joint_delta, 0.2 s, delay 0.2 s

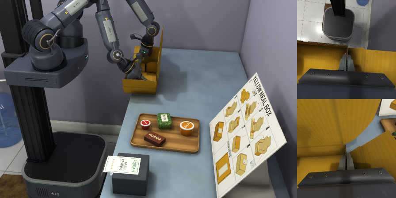R joints -53 81 -46 115 2 -35 -139, 533 -81 853, 75 2 -66, 3 -100 0, 2. L joints -19 61 -23 88 3 56 5, 443 149 853, -35 -1 -93, -2 100 0, 2. Torso joints 577. Base. Camera 667 -1394 1593, -9 84 -53, 99 11 2

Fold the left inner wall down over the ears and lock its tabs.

R500505500500504495500498 L501500500501500499499518 B500500500
